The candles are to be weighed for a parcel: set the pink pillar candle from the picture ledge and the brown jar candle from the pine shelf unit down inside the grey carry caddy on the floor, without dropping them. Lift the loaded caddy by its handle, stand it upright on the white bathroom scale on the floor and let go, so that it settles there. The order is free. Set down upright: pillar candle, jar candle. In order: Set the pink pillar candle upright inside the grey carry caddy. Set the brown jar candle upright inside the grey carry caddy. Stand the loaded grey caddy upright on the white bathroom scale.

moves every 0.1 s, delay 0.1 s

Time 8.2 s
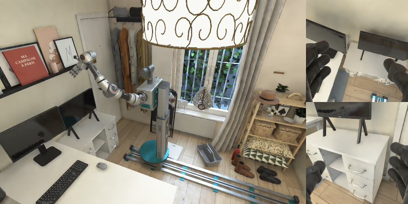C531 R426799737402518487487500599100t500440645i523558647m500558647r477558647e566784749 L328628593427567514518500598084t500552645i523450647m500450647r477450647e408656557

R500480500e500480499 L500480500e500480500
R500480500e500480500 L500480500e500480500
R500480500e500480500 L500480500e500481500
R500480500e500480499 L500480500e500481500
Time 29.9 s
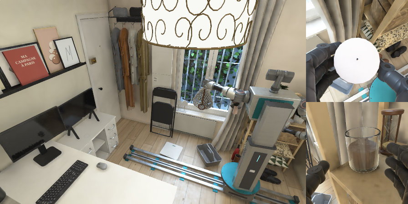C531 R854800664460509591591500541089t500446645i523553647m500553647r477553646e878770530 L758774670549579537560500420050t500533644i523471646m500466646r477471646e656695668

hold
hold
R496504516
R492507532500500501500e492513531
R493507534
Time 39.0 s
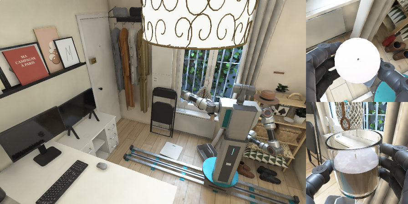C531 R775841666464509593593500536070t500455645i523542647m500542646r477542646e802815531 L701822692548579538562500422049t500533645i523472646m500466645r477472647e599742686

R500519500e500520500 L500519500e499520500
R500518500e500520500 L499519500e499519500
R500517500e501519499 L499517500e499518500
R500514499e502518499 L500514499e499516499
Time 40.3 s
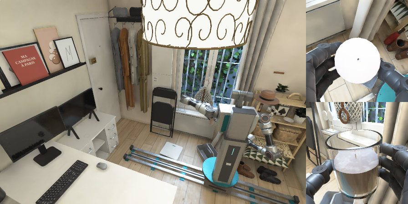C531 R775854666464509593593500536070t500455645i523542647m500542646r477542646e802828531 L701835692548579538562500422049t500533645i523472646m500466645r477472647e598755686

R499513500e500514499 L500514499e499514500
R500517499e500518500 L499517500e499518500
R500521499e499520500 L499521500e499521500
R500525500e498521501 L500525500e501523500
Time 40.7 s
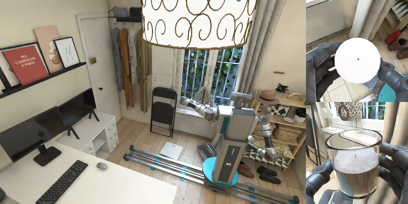C531 R775862666464509593593500536070t500455645i523542647m500542646r477542646e802836531 L701843691548579538562500422049t500533645i523472646m500466645r477472647e598763686

R500522500e498521501 L500522500e501522500
R500520500e499520500 L500520500e500521500
R500518500e500519500 L500518499e500519500
R500519500e500519500 L500518499e500518500
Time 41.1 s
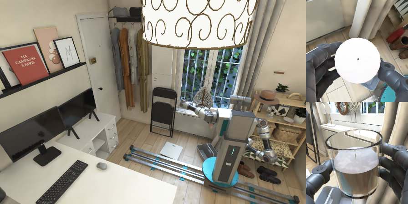C531 R775872666464509593593500536070t500455645i523542647m500542646r477542646e802845531 L701853692548579538562500422049t500533645i523472646m500466645r477472647e599773686

R500518500e501519499 L499518500e499518500
R499519499e500520499 L499519500e499520500
R500520499e500520499 L500520499e500521500
R500519500e500520500 L500519499e500520500
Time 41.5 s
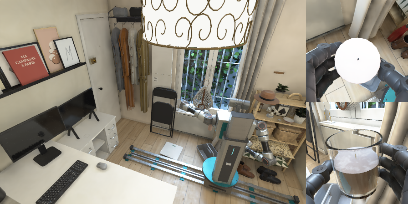C531 R775881666464509593593500536070t500455645i523542647m500542646r477542646e802854531 L701862691548579538562500422049t500533645i523472646m500466645r477472647e599782686

R500519500e500520500 L500519500e500520500
R500520500e499520500 L500520500e500520500
R500519500e500520500 L500519500e500519500
R500519500e500520500 L500519500e499520500
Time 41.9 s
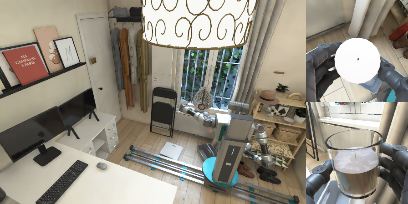C531 R775890666464509593593500536070t500455645i523542647m500542646r477542646e802863531 L701871692548579538562500422049t500533645i523472646m500466645r477472647e599791686

R500519500e500520500 L500520499e499520500
R500519500e500520500 L499519499e500519500
R500519500e500520499 L499518500e499519500
R500519499e500520499 L500519500e499520500
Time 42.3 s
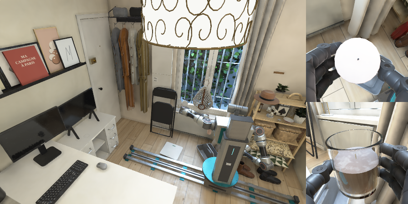C531 R775899666464509593593500536070t500455645i523542647m500542646r477542646e802872531 L701880691548579538562500422049t500533645i523472646m500466645r477472647e599800686

R500520499e500520499 L500520500e500521500
R500520500e500520500 L500520500e500520500
R500518500e500520500 L500519500e500519500
R500517500e501520499 L500517499e499518500
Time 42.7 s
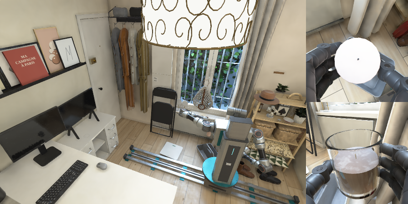C531 R775908666464509593593500536070t500455645i523542647m500542646r477542646e802881531 L701889692548579538562500422049t500533645i523472646m500466645r477472647e599809686

R500515500e503519499 L500514499e499517499
R500510500e502515499 L500510500e499512499
R500505500e500508499 L500505500
hold
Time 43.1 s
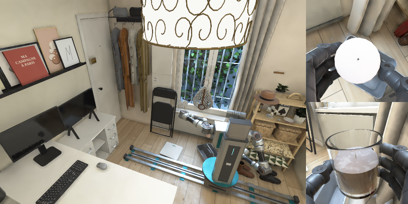C531 R775913666464509593593500536070t500455645i523542647m500542646r477542646e803887531 L701894691548579538562500422049t500533645i523472646m500466645r477472647e598814686

Li500514497
hold
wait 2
L497512495500505500500
L494525490500511500500
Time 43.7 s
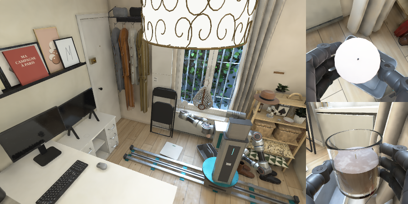C531 R775913666464509593593500536070t500455645i523542647m500542646r477542646e802887531 L701896690549579537560500420049t500533645i523471646m500466645r477472647e598815686

R499499500 L492535486500515500500
L490542482500519500500e487524486
L489545481500520499500e486529483
L490546482500519499500e491527487
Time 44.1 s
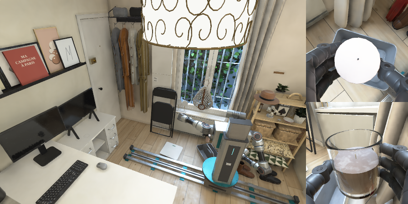C531 R775913666464509593593500536070t500455645i523542647m500542646r477542646e802887531 L697914683557579523536500407049t500533645i523471646m500466645r477472647e593825681

L494547487500515500500e500528493
L497547491500510500500e506530496
L500541495e507528497
L501531499e505526494
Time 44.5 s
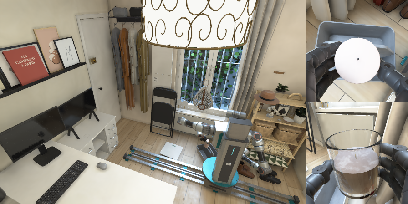C531 R775913666464509593593500536070t500455645i523542647m500542646r477542646e802887531 L696935678560579513521500402049t500533645i523471646m500466645r477472647e595838679

L501516500e501515495
L500505500500500500500e500506497
L500500500
hold
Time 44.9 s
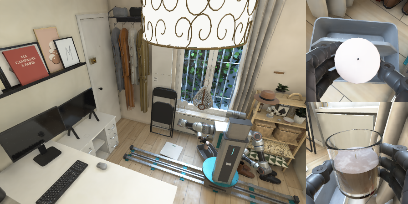C531 R775913666464509593593500536070t500455645i523542647m500542646r477542646e802887531 L696939679560579513521500402049t500533645i523471646m500466645r477472647e595842677

L500501500
L503512501
L507526502
L509539503e517530498
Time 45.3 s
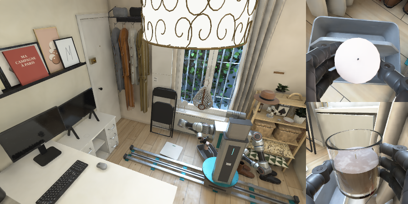C531 R775913666464509593593500536070t500455645i523542647m500542646r477542646e802887531 L698945679560579513521500402049t500533645i523471646m500466645r477472647e598846678

L509548502e519537493
L507551502500500499500e519537490
L503552501e520535489
L500551500
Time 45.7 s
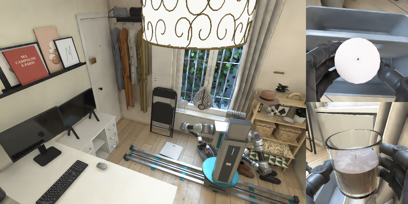C531 R775913666464509593593500536070t500455645i523542647m500542646r477542646e802887531 L701968680561578512520499402049t500533645i523471646m500466645r477472647e608862675

L500548500
L499541500
L499533500
L499524500
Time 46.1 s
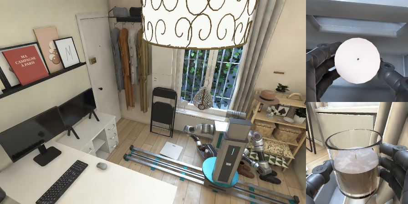C531 R775913666464509593593500536070t500455645i523542647m500542646r477542646e802887531 L701987680561578512520499402049t500533645i523471647m500466645r477472647e619871674

L500518499
L500513499
L499509501
L500504501
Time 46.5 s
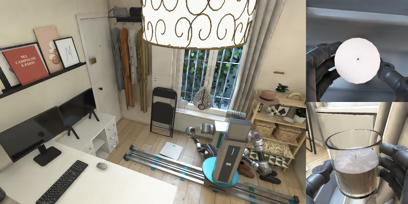C531 R775913666464509593593500536070t500455645i523542647m500542646r477542646e802887531 L701993680561578512520500402049t500533645i523471646m500466645r477472647e624875673

hold
hold
L499501500
L500502500
L500501500
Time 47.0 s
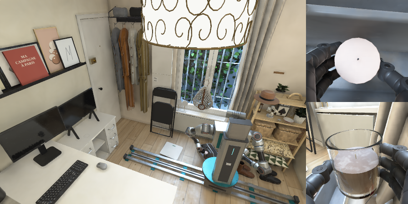C531 R775913666464509593593500536070t500455645i523542647m500542646r477542646e802887531 L701994680561578512521500402049t500533645i523471646m500466645r477472647e625875673

hold
hold
hold
L500502500
L500503500
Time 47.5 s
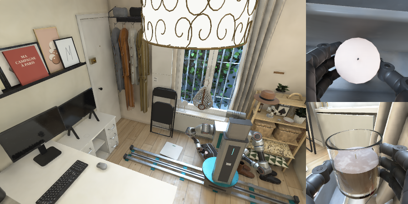C531 R775913666464509593593500536070t500455645i523542647m500542646r477542646e802887531 L701994680561578513521500402049t500533645i523471647m500466645r477472647e625875673

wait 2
Lt500484496i500508498m500509498r500508498
Lt500501500i500501500m500501500r500501500
Li500499500m500499500r500499500
R498500500 L499498499t500501500i500498500m500498500r500498500
R489505502500499500500 L499485499t500501500i500498500m500498500r500497500
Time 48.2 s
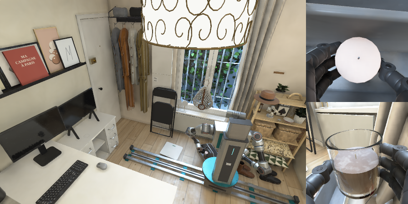C531 R775913666464509593593500536070t500455645i523542647m500542646r477542646e802887531 L701994680561578513521500402053t500536645i523470647m500465646r477471647e625875672

R479511505500497500500 L500469500t500502500i500497500m500497500r500497500
R469516507500496500500 L500454499500500501500t500508500i500489500m500492501r500489500
R461521508500495500500 L501444499500500502500t500513500i500484500m500486501r500485500
R458523509500494500500 L501440500499499503500t500517500i500481500m500483501r500481500e465475498
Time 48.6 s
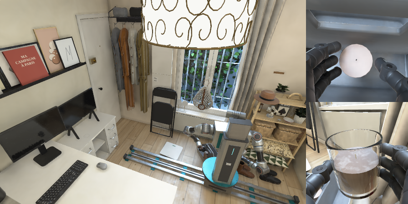C531 R764920668459509591591500541070t500455645i523542647m500542646r477542646e796892536 L701978680559579513521500402062t500540645i523463647m500459646r477464647e610867673

R458522509500494500500 L501439500497497505500t500517500i500483500m500483500r500482500e471475499
R459522509500494500500 L502439499497497506500m500490500r500488500e479475503
R460521509500494500500 L504439500497496508500m500497500e487476508
R466518507500495500500 L508440500495495510500e499479514
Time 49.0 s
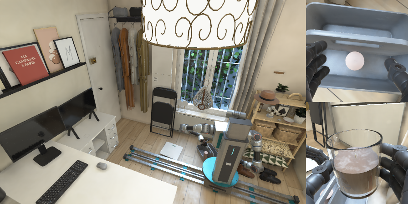C531 R745930672452508587587500549070t500455645i523542647m500542646r477542646e788898545 L701951680552585513525500403096t500556646i523445647m500442647r477445647e600856673

R474514505499496500500 L514441499494494512500e512482521
R486507503 L521443498494492515500e530487529
L527445498493491517500
L531447498492491518500
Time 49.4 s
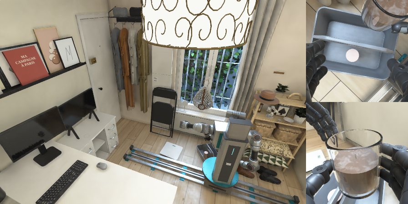C531 R735935674448509585585500552070t500455645i523542647m500542646r477542646e784899549 L707925679533594511536498407097t500558645i523444647m500443647r477444647e611849685

L534452499493491518500
R500499500 L543473498493492517500
L550499497494493515500
L541523497496495510500
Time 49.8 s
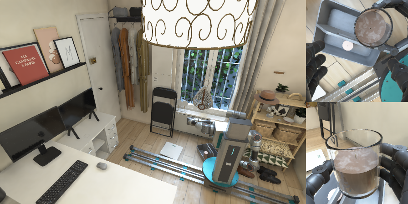C531 R735935674448509585585500552070t500455645i523542647m500542646r477542646e785899549 L724910678508600502548498413098t500558645i523444647m500443647r477444647e642848696

L525537497498497506500
L511538499
L503533500
L500524500
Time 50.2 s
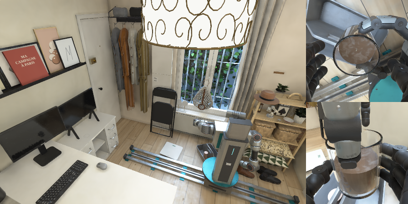C531 R735935674448509585585500553070t500455645i523542647m500542646r477542646e785899549 L733925678499600499552500415098t500558645i523444647m500443647r477444647e653856693

L500516500
L500508500
hold
hold
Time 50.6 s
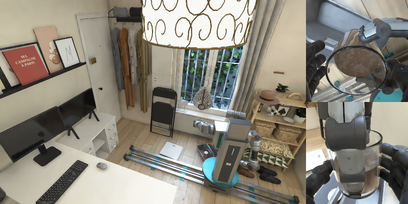C531 R735935674448509585585500553070t500455645i523542647m500542646r477542646e785899549 L733931678499600500552500415098t500558645i523444647m500443647r477444647e653857692

Lt500496500i500501500m500502500r500502500
Lt500494500i500504500m500504500r500504500
Lm500504500r500504500
Li500504500m500504500r500504500
Li500504500m500504500r500504500
Li500504500m500504500r500504500
Lt500498500i500504500m500504500r500505500
Lt500497500i500504500m500505500r500505500
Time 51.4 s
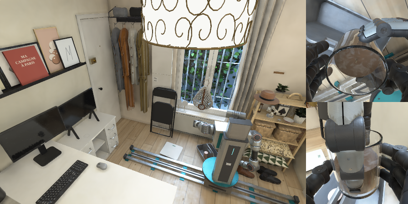C531 R735935674448509585585500553070t500455645i523542647m500542646r477542646e785899549 L733931678500600500552500415083t500552645i523452647m500451647r477453647e653857692

Li500504500m500505500r500505500
Lt500497500i500504500m500505500r500505500
Lt500497500i500504500m500505500r500505500
Lt500496500i500504500m500499500r500505500
Lt500496500i500505500m500499500r500505500
Lt500496500i500505500r500505500
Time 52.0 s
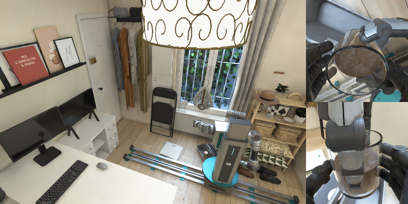C531 R735935674448509585585500553070t500455645i523542647m500542646r477542646e785899549 L733931678500600500552500415077t500548645i523457647m500453647r477460647e653857692

Lt500501500i500505500r500505500
Li500505500r500500499
Lt500489499i500505499m500506500r500505499
Lt500475497i500510499m500512500r500511499
Lt500466493i500515498m500517499r500516498
Lr500516498
Lt500467493i500518497m500518498r500519497
L500500500t500468493m500519498
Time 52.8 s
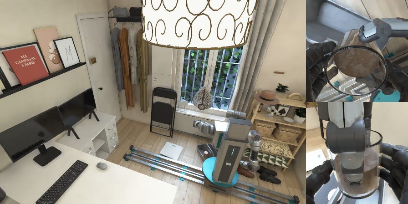C531 R735935674448509585585500552070t500455645i523543647m500542647r477542646e785899549 L733931678499600500552500415072t500545645i523460647m500455647r477462646e653857692

hold
R500500500t500525496i500486499m500486499r500486498
Rt500508500i500495500m500495500r500495500
R500499500t500499500i500501500m500501500r500501500
R500498499t500499500i500501500m500501500r500501500
R501498498t500499500i500502500m500502500r500502500
R506498490t500498500i500502500m500502500r500502500
R513499479t500495500i500506500m500506500r500506500
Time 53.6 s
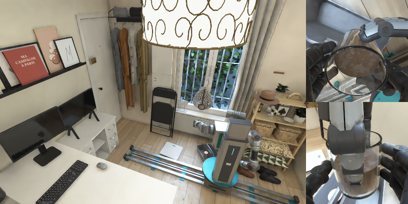C531 R736934673448509585585500553074t500452645i523544647m500544647r477544646e786898547 L733931678500600500552500415072t500545645i523460647m500455647r477462646e653858692

R519498469t500490500i500511500m500511500r500511500
R523496463500501499500t500489500i500512500m500512500r500512500 L499499501500502500500
R523493460498503499500 L494502508500511500500
R523489461496504498500 L489508516500520499500
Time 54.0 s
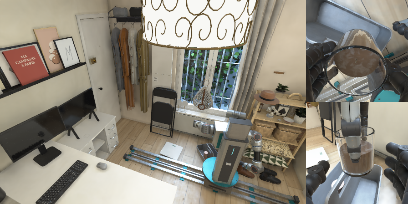C531 R745933659449510585586500552094t500443645i523555647m500555647r477555647e791891532 L732932678500600500549500413072t500545645i523460647m500455647r477462646e652857692

R522485462494506497500t500498500 L488520518500521499500
R521483464493507496500 L490531515501518500500
R518484470494507496500 L493540508501510500500
R513487477495506497500 L497542503500503500500
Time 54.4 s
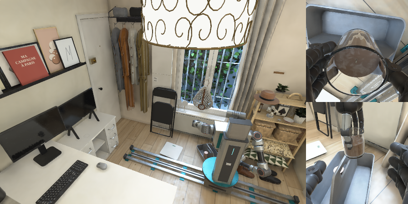C531 R755926642457521588590500544099t500441645i523558647m500558647r477557647e793877515 L728943685500600500522500402072t500545645i523460647m500455647r477462646e649859691

R507493488497504499500 L500526500
R502498497 L501507499
R500500499500500500500
L499499500
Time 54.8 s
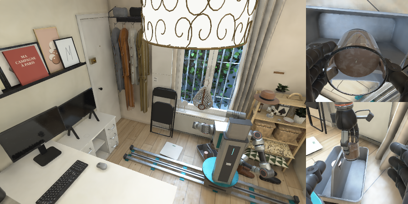C531 R758924638462526589592500540099t500440645i523558647m500558647r477558647e792873511 L727953685500600500521500402072t500545645i523460647m500455647r477462646e651862689

hold
hold
hold
L501498500
L501497500
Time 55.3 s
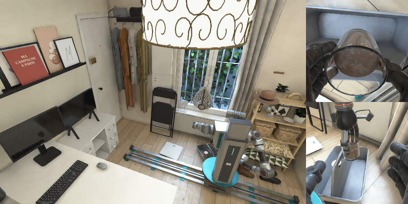C531 R758924638461526589592500540099t500440645i523558647m500558647r477558647e792873511 L727953685500600500521500402072t500545645i523460647m500455647r477462646e651862689

hold
hold
hold
L501511499
L502525499500501500500
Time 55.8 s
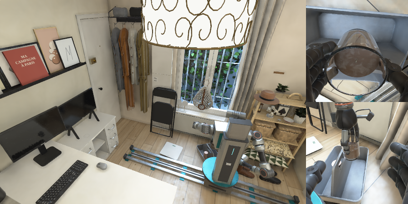C531 R758924638461526589592500540099t500440645i523558647m500558647r477558647e792873511 L728953686500600500521500402072t500545645i523460647m500455647r477462646e651863688

L502537499
L502543499
L501546499
L501546499
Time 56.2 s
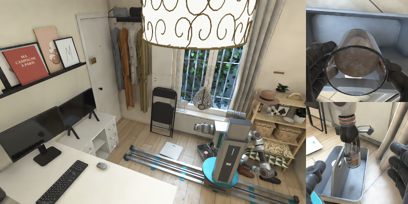C531 R758924638461526589592500540099t500440645i523558647m500558647r477558647e792873511 L728971685500600499520500402072t500545645i523460647m500455647r477462646e658872682

L500544500
L500540500
L500532500
L500524500
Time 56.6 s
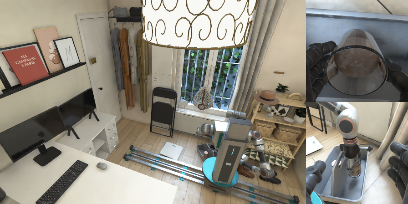C531 R758924638461526589592500540099t500440645i523558647m500558647r477558647e792873511 L728990685499600499520499402072t500545645i523460647m500455647r477462646e666880673

L500519500
L501515500
L501511500
L500507500
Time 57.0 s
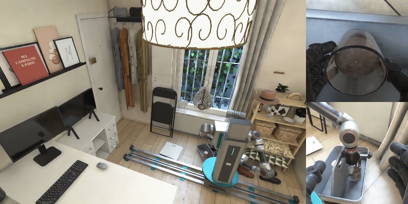C531 R758924638461526589592500540099t500440645i523558647m500558647r477558647e792873511 L728999685500600500520500402072t500545645i523460647m500455647r477462646e672883668

L500503500
hold
L500499500
hold
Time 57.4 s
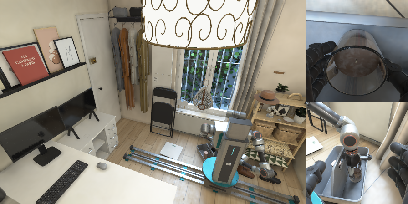C531 R758924638461526589592500540099t500440645i523558647m500558647r477558647e792873511 L728999685500600500520500402072t500545645i523460647m500455647r477462646e672883667

hold
L500500500
L500501500
L500501500
hold
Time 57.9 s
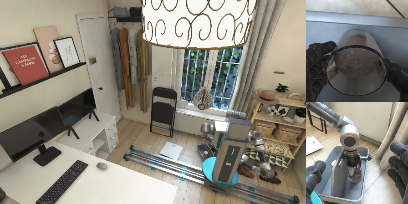C531 R758924638461526589592500540099t500440645i523558647m500558647r477558647e792873511 L728999685500600500520500402072t500545645i523460647m500455647r477462646e673883667

hold
Lt500483498i500509499m500509499r500509499
L500500500t500500499i500500501m500500501r500501500
L500499500t500501500i500499500m500499500r500499500
L500496500t500501500i500498500m500498500r500498500
L500484500t500501501i500498500m500498500r500498500
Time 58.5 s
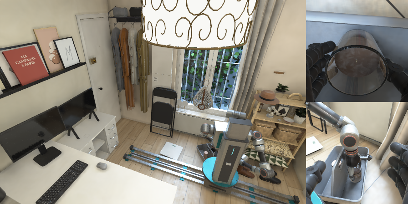C531 R758924638461526589592500540099t500440645i523558647m500558647r477558647e792873511 L728999685500600500520500402077t500548645i523459647m500453647r477460646e672883667

L500471501t500502500i500497500m500497500r500497500
L500465501t500508500i500490500m500492500r500488500
L500466500499500500500t500509500i500489500r500488500
L500479499t500506500m500496500
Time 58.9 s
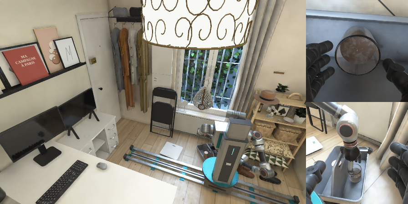C531 R758924638461526589592500540099t500440645i523558647m500558647r477558647e792873511 L728986685500600501520501402089t500553645i523451647m500447647r477451647e663877676

Lt500502500m500500499
Lm500501500
L500500500t500499500
hold
hold
